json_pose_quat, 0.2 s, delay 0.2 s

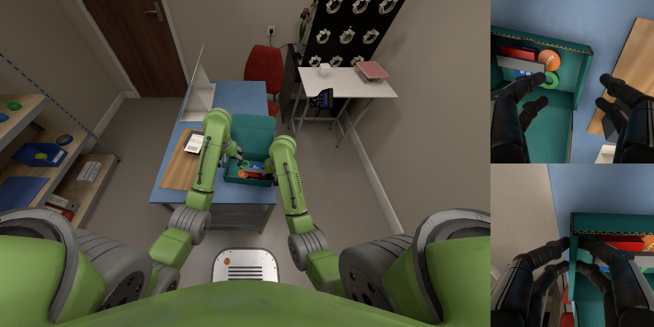R 475 -125 903, 17 -1 -98, 6 100 0, 4, tips 18 -8 146, 18 12 146, -18 10 146, -18 -11 146. L 499 72 978, 12 -5 -99, -3 100 -5, 69, tips 19 43 147, 18 -42 147, -18 -42 147, -18 42 147. Base. Head 0 57. Camera 102 0 1577, 54 0 -84, 0 -100 0
{"right": {"position": [0.475, -0.125, 0.903], "rotation": [0.087, 0.032, 0.996, -0.001], "gripper": 0.004, "thumb": [0.018, -0.008, 0.146], "index": [0.018, 0.012, 0.146], "middle": [-0.018, 0.010, 0.146], "ring": [-0.018, -0.011, 0.146]}, "left": {"position": [0.499, 0.072, 0.978], "rotation": [0.057, -0.018, 0.998, -0.024], "gripper": 0.069, "thumb": [0.019, 0.043, 0.147], "index": [0.018, -0.042, 0.147], "middle": [-0.018, -0.042, 0.147], "ring": [-0.018, 0.042, 0.147]}, "base": [0.000, 0.000, 0.000], "head": [0.002, 0.998]}

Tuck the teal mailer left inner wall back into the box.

{"right": {"position": [0.471, -0.131, 0.945], "rotation": [0.070, 0.066, 0.995, 0.015], "gripper": 0.006, "thumb": [0.018, -0.011, 0.145], "index": [0.018, 0.014, 0.146], "middle": [-0.018, 0.012, 0.146], "ring": [-0.018, -0.013, 0.146]}, "left": {"position": [0.499, 0.046, 1.025], "rotation": [0.115, -0.146, 0.979, -0.078], "gripper": 0.119, "thumb": [0.019, 0.068, 0.146], "index": [0.018, -0.068, 0.146], "middle": [-0.018, -0.068, 0.146], "ring": [-0.018, 0.068, 0.146]}}
